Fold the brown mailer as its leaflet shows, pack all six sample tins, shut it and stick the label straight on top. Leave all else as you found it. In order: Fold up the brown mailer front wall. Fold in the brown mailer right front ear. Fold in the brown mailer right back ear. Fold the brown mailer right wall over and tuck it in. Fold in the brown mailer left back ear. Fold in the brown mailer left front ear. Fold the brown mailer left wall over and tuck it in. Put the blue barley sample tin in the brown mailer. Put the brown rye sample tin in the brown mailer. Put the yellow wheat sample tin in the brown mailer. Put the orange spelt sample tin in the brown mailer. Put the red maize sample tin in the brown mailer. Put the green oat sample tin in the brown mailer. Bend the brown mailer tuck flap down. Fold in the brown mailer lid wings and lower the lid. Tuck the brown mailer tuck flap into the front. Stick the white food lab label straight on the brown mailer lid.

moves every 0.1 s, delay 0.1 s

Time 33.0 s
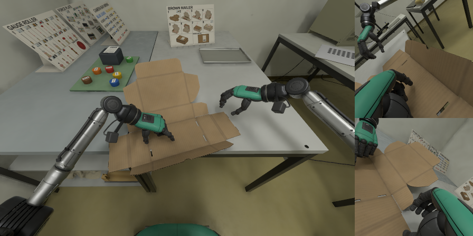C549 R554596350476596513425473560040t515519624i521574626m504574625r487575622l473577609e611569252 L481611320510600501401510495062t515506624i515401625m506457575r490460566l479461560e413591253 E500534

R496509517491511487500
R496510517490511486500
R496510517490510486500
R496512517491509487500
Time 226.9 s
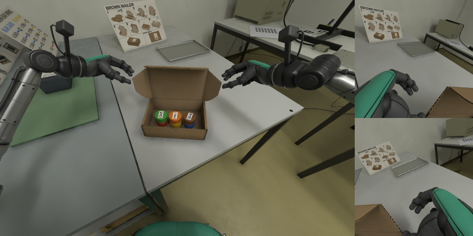C549 R544565351425564518523500597043t515518624i524575626m507576625r490540566l479539559e622548248 L454566357576564506507500400043t515482624i524424625m507424626r490460566l478461559e396575256 E500534

R497500514500481500500 L505500514500518500500
R496499514500481500500 L506499513500518500500
R490499510501484500500 L510499508501515500500
R483499503502489499500e489504516 L517500501502511501500
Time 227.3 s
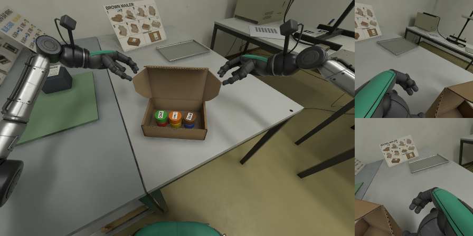C550 R543565356423564497497500600043t515518624i524575626m507576625r490540566l479539559e617552257 L456566362575564485481499402043t515482624i524424625m507424626r490460566l478461559e403571267 E500534

R478500496502492499500e493501511 L521500494503508501500
R478499493502492499500 L521499490503508501500
R478500491502490499500 L520500488502509501500
R478500491502490498500 L520500488502510501500
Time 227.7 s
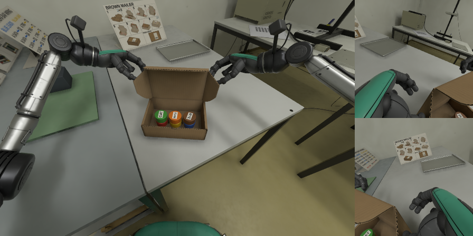C550 R534565355425565489483498599042t515518624i524575626m507576625r490540566l479539559e613553262 L465566359572566478468503405043t515482624i524424625m507424626r490460566l478461559e407570271 E500534

R477500492502490498500 L521500488502510501500
R477501493502491499500 L522500489502510501500t501500500
R482504487507493500500 L516504485506507499500
R491510478513497502500 L506509477513503496500
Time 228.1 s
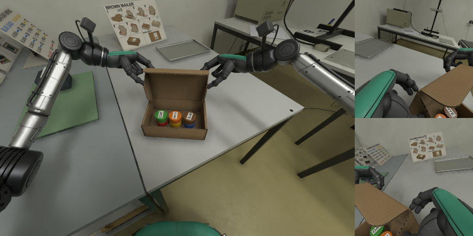C550 R525566351429567481469495595043t513517624i524575626m507576625r490540566l479539559e609555266 L473566354567568470455505411043t513483624i524424625m507424626r490460566l478461559e410570273 E500534

R497514472517499503500t503501501 L499514471517500494500t503499500
R498517471519500504500 L497517471518500493500
R498521473519499505500 L497521474517501492500
R498525476518498506500 L497525477517501492500t502500500
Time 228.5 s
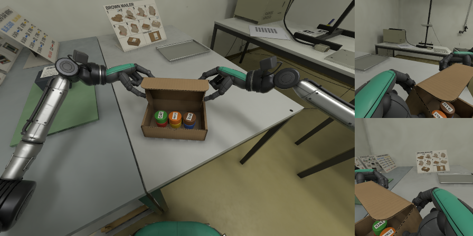C549 R523572341426568497468470590043t515518625i524576626m507576625r490540566l479539559e615558256 L473572344572568485454530416043t515482624i524424625m507424626r490460566l478461559e406581260 E500534

R499526480517497506500 L498526481517502492500
R500527484517496505500 L497527485516504493500
R501522490513492501500 L497521490512508498500t501499500e506508488
R503514496506488495500 L496513496507512505500e499495508
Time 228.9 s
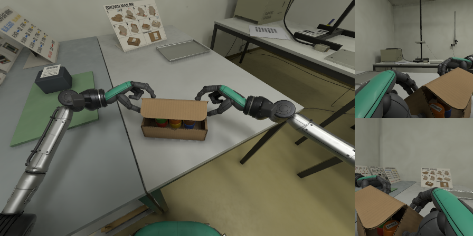C550 R523582334422562509466447578044t515517625i524576626m507577625r490540566l479539559e616567244 L472583337578562496455553428045t516483624i524424625m507423626r490460566l478461559e408591246 E500534

R504506500502486490500 L496506501504515509500t501498500e496487522
R505504501501485488500t501503499i500499499 L496504502503515511500m499502499
R504504500501485488500t501503499m499498500 L497504501503515512500t501497500i500501500
R503505500501485487500m499497499 L497505500503514512500t500499500m499503499
